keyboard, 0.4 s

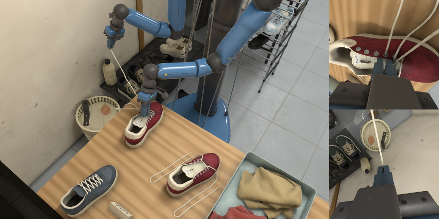R -278 1053 1195, -36 93 -3, -78 -32 -54, 3. L -79 1151 813, -15 90 -40, 53 42 74, 10. Base. Camera 2039, 1 81 59, 100 -2 0

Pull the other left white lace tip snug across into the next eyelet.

R> x3 L> x10
